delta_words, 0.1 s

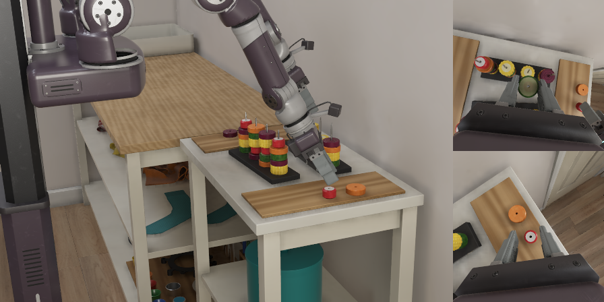R 215 574 1466, 50 87 -3, -7 0 -100, 45. L 190 480 1701, 48 87 15, 32 -1 -95, 40. Base. Camera 638, -1 33 94, 100 4 0

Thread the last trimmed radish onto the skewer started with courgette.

R left 1 down 10 L right 8 away 3 close 2 B500500500
